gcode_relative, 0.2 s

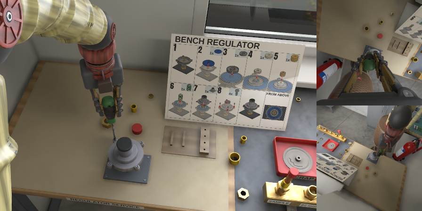R 486 -16 255, 6 1 -100, 31 -95 1, 30. Camera -37 -179 950, 61 4 -79, 7 -100 1

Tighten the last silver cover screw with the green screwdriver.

G91 G1 X-0.4 Y-0.8 Z1.1 A-0.2 B0.1 C16.7 S21.3
